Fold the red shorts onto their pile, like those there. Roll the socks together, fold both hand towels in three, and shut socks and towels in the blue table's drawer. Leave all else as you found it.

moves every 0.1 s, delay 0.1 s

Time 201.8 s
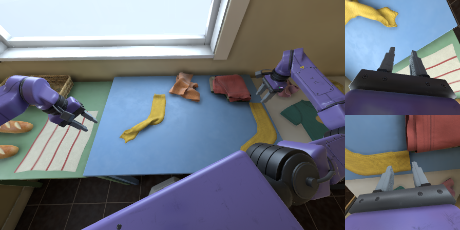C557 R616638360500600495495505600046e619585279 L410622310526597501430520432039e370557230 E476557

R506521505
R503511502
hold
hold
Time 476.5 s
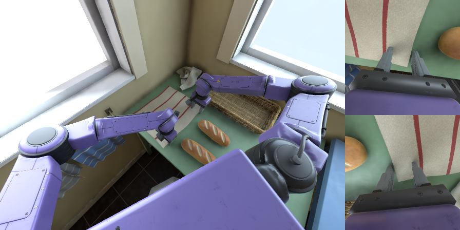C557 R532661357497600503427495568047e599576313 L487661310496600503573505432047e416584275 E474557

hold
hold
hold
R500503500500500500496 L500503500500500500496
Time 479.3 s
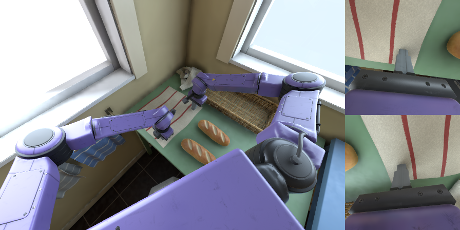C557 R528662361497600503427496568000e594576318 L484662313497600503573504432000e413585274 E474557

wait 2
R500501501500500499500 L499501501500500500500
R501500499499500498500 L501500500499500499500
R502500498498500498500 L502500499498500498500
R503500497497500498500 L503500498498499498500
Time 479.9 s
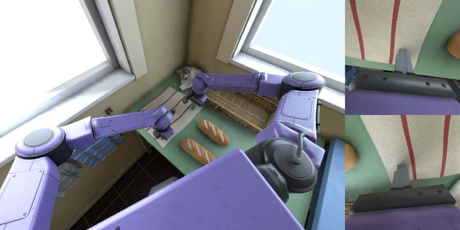C557 R528662361498600502427497568000e594576318 L484662313498600502573503432000e413585274 E474557

R504500496 L504500496498500498500
R505500496499500499500 L505500495499500499500
R505500496 L505500495
R505500496 L504500496
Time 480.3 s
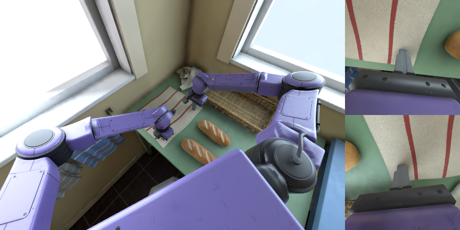C557 R529662360500600500427500568000e594575317 L485662312500600500573500432000e413585274 E474557

R504500495 L504500496
R504500495 L504500496
hold
L502500498
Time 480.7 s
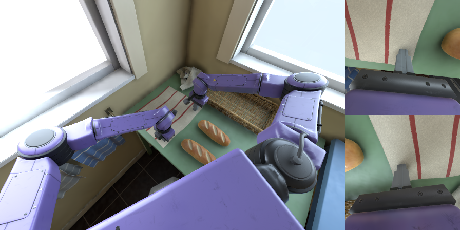C557 R530662358500600500427500568000e596575316 L486662311500600500573500432000e414585274 E474557

R501500500
hold
hold
R499495501500500500516 L499496501500500500516
R498491502500500500540 L498492502500500500540e498499499
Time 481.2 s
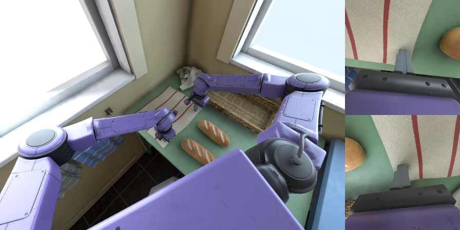C557 R531662358500600500427500568000e596575316 L487662310500600500573500432000e414585274 E474557

R495490504500500500535e498500501 L495490504500500500538
R493491505500500500515e496502503 L493491505500500500517
R493497506 L493496506
R494501506 L494500506
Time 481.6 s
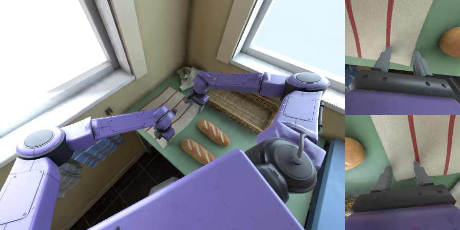C557 R530660359500600500427500568054e596576316 L486660311500600500573500432054e413585274 E474557

R496505504 L496505504
R498507502 L497507502
R499507500 L499508500
R500507500 L500507500
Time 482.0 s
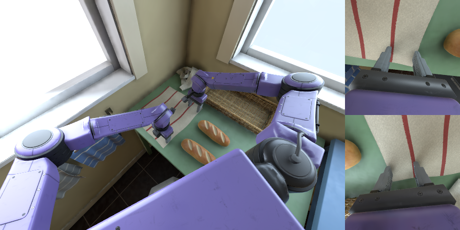C557 R528661361500600500427500568054e594577318 L484661313500600500573500432054e413586273 E474557

R500505500 L500505500
L500503500
hold
hold
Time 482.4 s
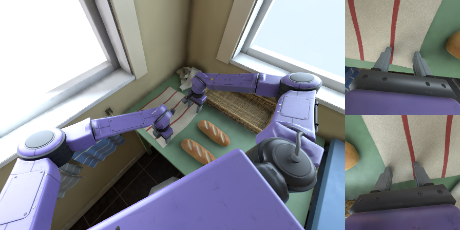C557 R528662361500600500427500568054e593577318 L484662313500600500573500432054e413587273 E474557

hold
R500500500500500500496 L500500500500500500496
hold
R500500500500500500496 L500500500500500500496
hold
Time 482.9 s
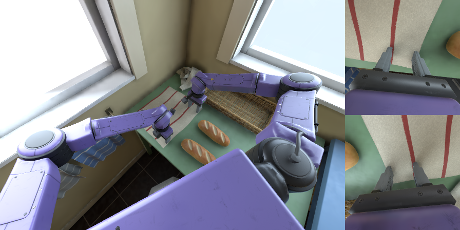C557 R528662361500600500427500568046e594577318 L484662313500600500573500432046e413587273 E474557

R500500500500500500496 L500500500500500500496
hold
R500500500500500500497 L500500500500500500497
hold
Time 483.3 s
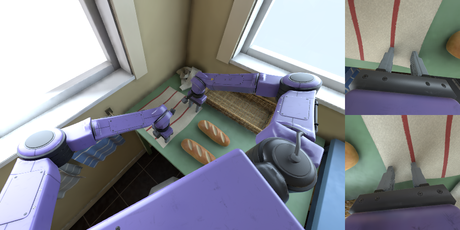C557 R528662361500600500427500568039e594577318 L484662313500600500573500432039e413587273 E474557

R500500500500500500496 L500500500500500500496
hold
R500500500500500500496 L500500500500500500496
hold
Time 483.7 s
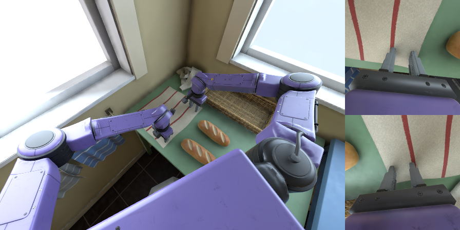C557 R528662361500600500427500568031e594577318 L484662313500600500573500432031e413587273 E474557

R500500499500500500496 L500500499500500500496
hold
R500500499500500500496 L500500500500500500496
hold
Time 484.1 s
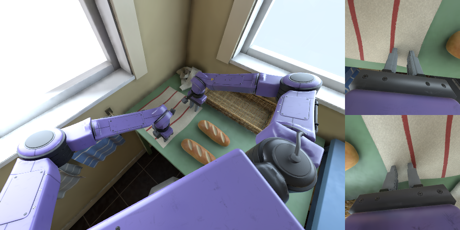C557 R528662361500600500427500568023e594577318 L484662313500600500573500432023e413587273 E474557

R500500500500500500496 L500500500500500500496
hold
R500500500500500500497 L500500500500500500497
hold
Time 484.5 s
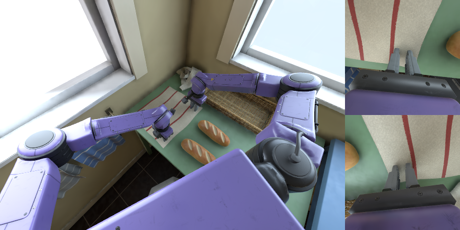C557 R528662361500600500427500568016e594577318 L484662313500600500573500432016e413587273 E474557

R500500500500500500496 L500500500500500500496
hold
R500500500500500500497 L500500500500500500497
hold
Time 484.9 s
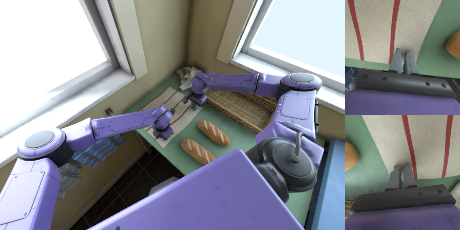C557 R528662361500600500427500568008e594577318 L484662313500600500573500432007e413587273 E474557

hold
hold
R500500500500500500492 L500500500500500500492
hold
hold
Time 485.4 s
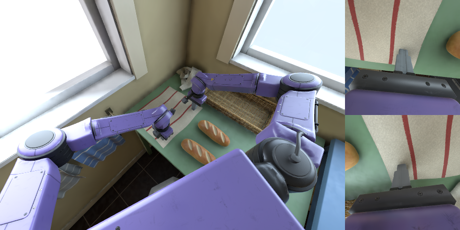C557 R528662361500600500427500568000e594577318 L484662313500600500573500432000e413587273 E474557

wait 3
R501496499501500501516 L501496499501500500516
R502492498502500501538 L502492497501500501538
R505489495502500502500 L505489494502500502500
R507490492502500502508 L508491492502500502508
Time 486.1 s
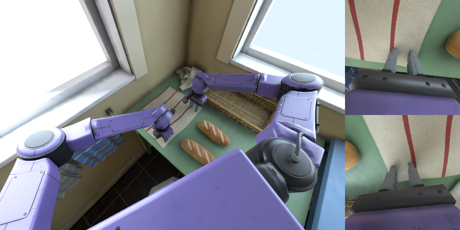C557 R529661360499600501427499568038e595576316 L484661312499600501573501432038e413585273 E474557

R509495490 L510495491
R509500491 L510500491
R507505494 L507504494
R504508497 L503508496
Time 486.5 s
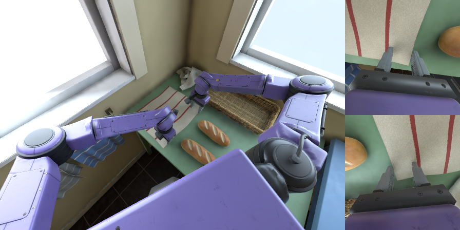C557 R531659358498600503427496568046e599576314 L487659310498600502573503432046e414585274 E474557

R501509498 L501509499
R500509499 L500510500
R500508500 L500509500
R500508500 L500508500
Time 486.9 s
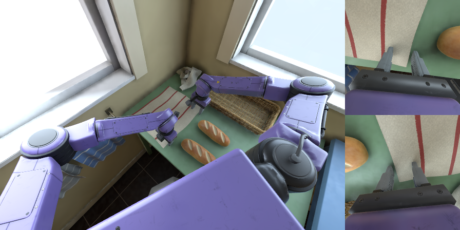C557 R532662357498600502427497568046e599577313 L488662309498600502573503432046e415586274 E474557

hold
hold
L500508500500500501500
hold
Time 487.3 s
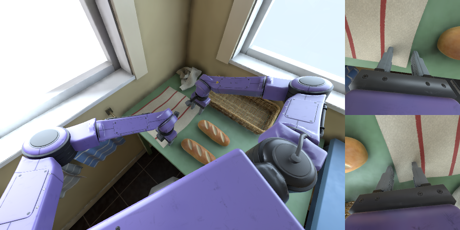C557 R532662358498600502427497568046e599577315 L488662310498600502573503432046e415587275 E474557

hold
hold
R500506500 L499505500
R500504500501500501495 L499504500501500501496
R499504501
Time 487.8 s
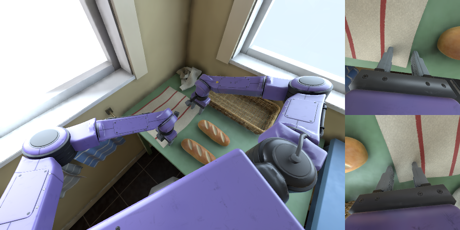C557 R532662358498600502427498568045e598577315 L488662310499600502573502432044e415587275 E474557

R497503503501500501495 L497503502501500501495
R496503504 L496503503
R494503506501500501494 L494503504500500501495
R493503506 L494503505
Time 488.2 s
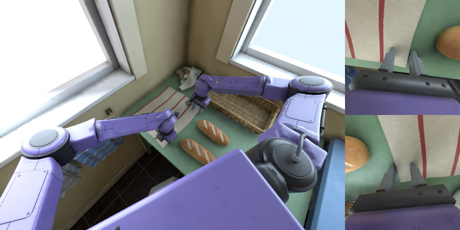C557 R532662358499600501427498568033e597577315 L488662310498600502573503432032e414586275 E474557

R494503506501500501495 L493503505501500501495
R494503505 L494503505
R494503505501500501494 L494503505501499501495
R494503505 L494503505
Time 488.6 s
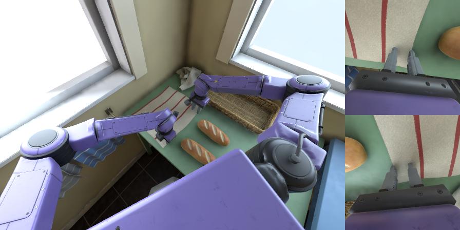C557 R531662358499600501426498568023e597577316 L487662310498600502573503432024e414586275 E474557

R494503505501500501495 L493503505500500501495
R495503505 L493503506
R495503505501501501494 L494503505500500500494
R495503505 L494503505
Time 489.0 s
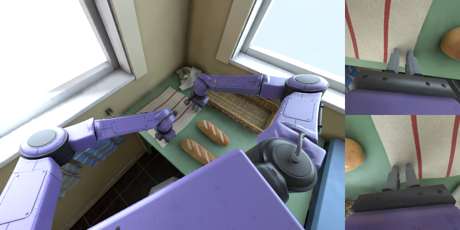C557 R530662359498600501426498568014e596577316 L486662311498600502573503432014e414586275 E474557

R495503505501501501495 L495503505500500501495
R495503506501500501500 L495503505500500501500
R494503506501500501497 L494503505
L494503506
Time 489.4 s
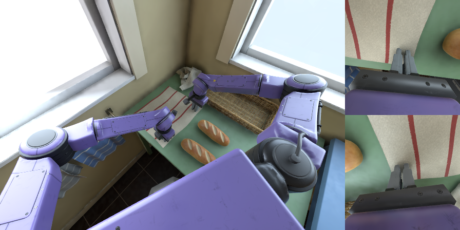C557 R529662360498600502427497568004e595577317 L485662312498600502573503432009e414586275 E474557

R495503505501500501495 L494503506501500501491
R495503505 L494503505
R495503505 L494503505
L495503504
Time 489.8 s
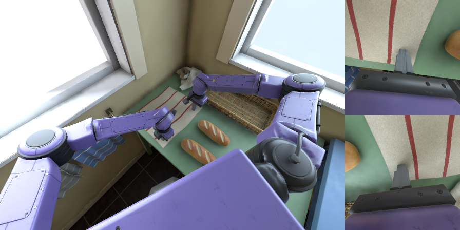C557 R528662361498600502427497568000e594577318 L484662313498600502573503431000e413586275 E474557

R496503504 L496503504500499500500
hold
hold
hold
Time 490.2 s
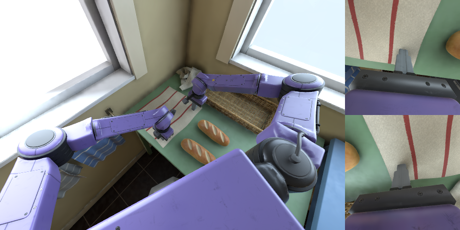C557 R528662361498600502427497568000e594577318 L484662313498600502573503432000e413586274 E474557

hold
R498498502500500500510 L497502502
R500492501500500500518 L497501502500500501510
R501483500 L498499502500500501507
R502474500501499499510 L499497501501500501509
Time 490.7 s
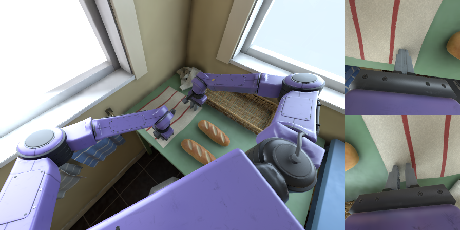C557 R528661360498600502427497568018e596576316 L484662313498600502573503432004e414586273 E474557

R501466502502499498500 L501494498
R499461506502498498509 L502492498501500500506
R497457510502498497500 L501492498
R496456514502498497509 L501493499500500500505
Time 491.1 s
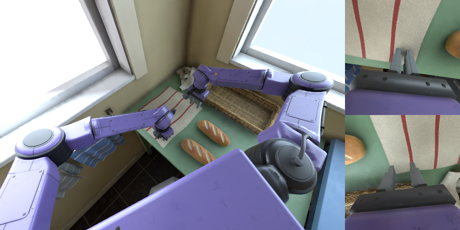C557 R528649362500600504426497567037e596573316 L484660313497600503573504432012e413584274 E474557

R495457518502498496500 L502493498
R495459521502498496510 L502492498500500500505
R494464523502498496500 L503492498
R494469524502498496508e483491512 L502492498500500500504
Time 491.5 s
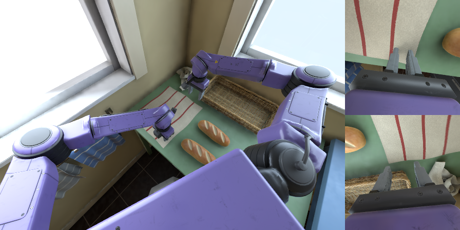C557 R527636368504600506424498565056e593568318 L485658312497600503573504432022e413583274 E474557

R494476525503497496500 L502493498
R494481526503496496507 L502493498500500500505
R494486528505495496500 L503493497
R494488532506494496507 L503493497500500500505
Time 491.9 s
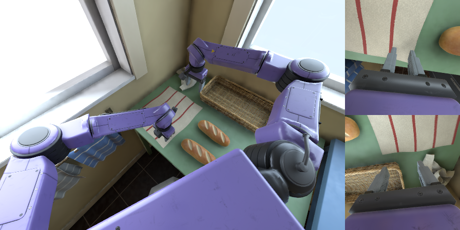C557 R525629376507599510421500562071e588566322 L485655312497600503573504432031e413582274 E474557

R494491535507494495500 L503493497
R494492539507494495508 L503493497499500500505
R493493542507493495500 L503493497
R493493544507493496505 L503493497500500500504
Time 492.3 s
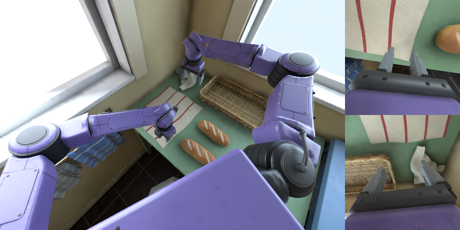C557 R523626386511598516418500557086e583564324 L486654311497600503573504432041e413581274 E474557

R494495543507494496500 L503493497
R494496541506494496503 L503494497
R495498535505495497500 L502495497
R496499528504496498500 L502496498
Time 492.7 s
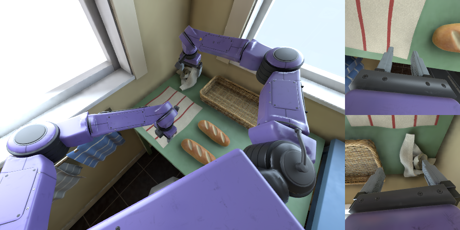C557 R521624401515596524414500551094e572563329 L487651310497600503573504432045e414580275 E474557

R498500517
R499499509502499499500
hold
hold
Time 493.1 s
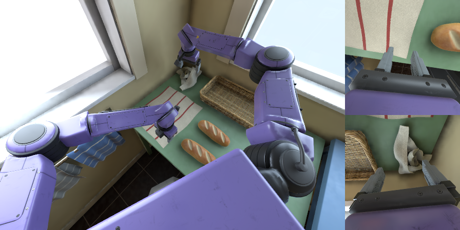C557 R520624406515595527413500549094e569563330 L488651309497600503573504432045e414579275 E474557

hold
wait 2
R500503502
R500505504
R500510508
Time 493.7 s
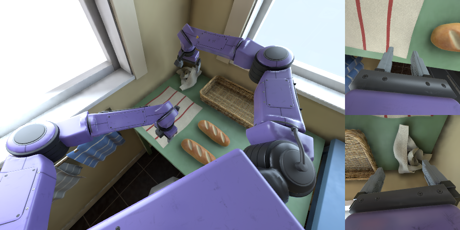C557 R520625407515595527413500549094e568564330 L488651309497600503573504432045e414579275 E474557

R500513512501501500500
R501516515
R501518516502501499500
R501519516
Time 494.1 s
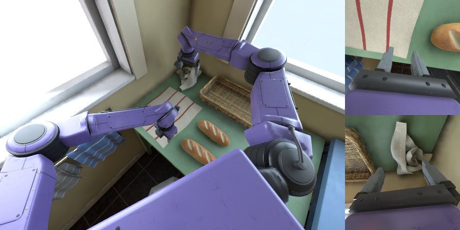C557 R520630411516595528413500550094e565566331 L488651309497600503573504432045e414579275 E474557

R502520516502501499500
R502521516502501499500
R502521515
R502521514502501499500
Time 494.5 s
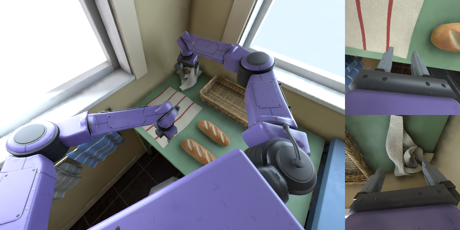C557 R521636416517594529414500551094e559570332 L488651309497600503573504432045e414579275 E474557

R503521513
R503521512502501499500
R504522511
R504522510
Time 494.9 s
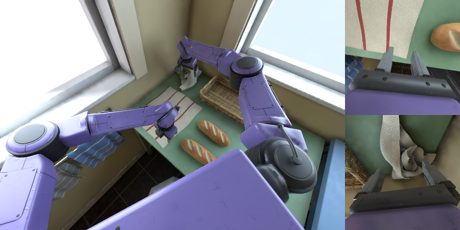C557 R522643420518594530414500552094e555575333 L488651309497600503573504432045e414579275 E474557

R504523509
R504524508
R503524508
R503523507
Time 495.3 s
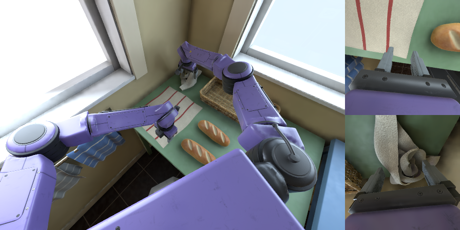C557 R523650422519593530414500552094e551578333 L488651309497600503573504432045e414579275 E474557

R503521506
R503517505
R502513503
R501508501
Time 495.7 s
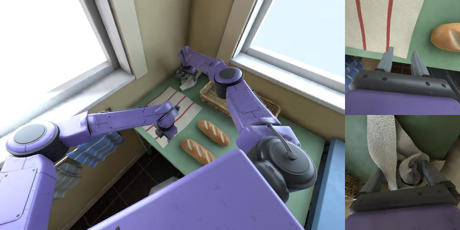C557 R524657424519593530414500552094e545584332 L488651309497600503573504432045e414579275 E474557

hold
hold
hold
R500500500500500500490
R500500500500500500490
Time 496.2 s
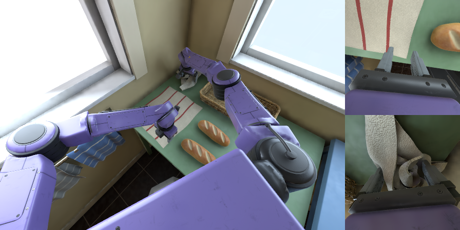C557 R524658424519593531414500552094e544585332 L488651309497600503573504432045e414579275 E474557

hold
R500500500500500500503
R500500500500500500490
hold
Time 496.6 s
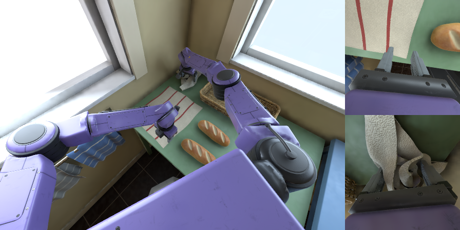C557 R524658424519593531414500552087e544585332 L488651309497600503573504432045e414579275 E474557

hold
hold
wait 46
R500500500500500500490
R500500500500500500490
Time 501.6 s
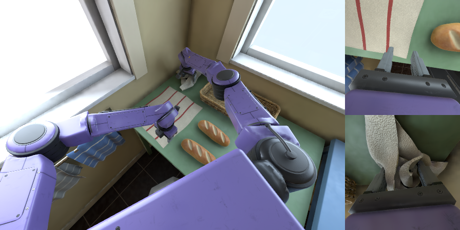C557 R524658424519593531414500552072e544585332 L488651309497600503573504432045e414579275 E474557

R500500500500500500490
R500500500500500500496
hold
hold
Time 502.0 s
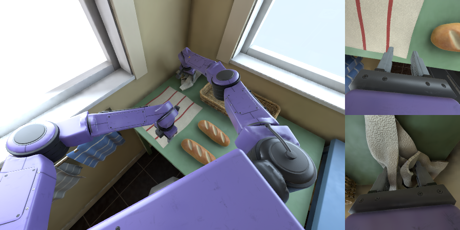C557 R524658425518593531414500552060e544585332 L488651309497600503573504432045e414579275 E474557

R500499500500500500490
R500499500500500500490
R500499500500500500497
hold
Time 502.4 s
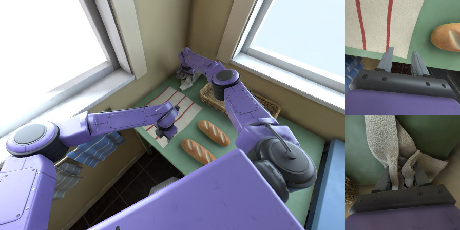C557 R524658425518593531414500552050e544585332 L488651309497600503573504432045e414579275 E474557

hold
hold
R500500500500500500490
R500500500500500500490
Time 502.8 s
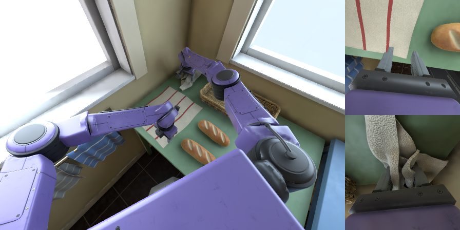C557 R524658425518593531414500552038e544585332 L488651309497600503573504432045e414579275 E474557

R500500500500500500496
hold
R500500499500500500490
R500500499500500500490
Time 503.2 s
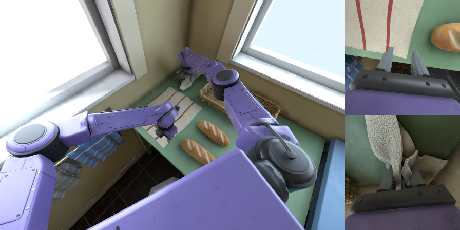C557 R524658425518593531414500552027e544585332 L488651309497600503573504432045e414579275 E474557

R500500499500500500493
hold
hold
hold
R500501500500500500490
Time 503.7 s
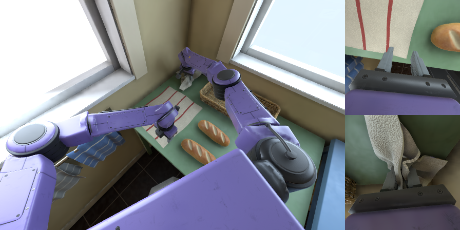C557 R524658424518593531414500552025e544585332 L488651309497600503573504432045e414579275 E474557

R500501500500500500490
R500501500500500500490
R500500500500500499490
R500500500500500499490
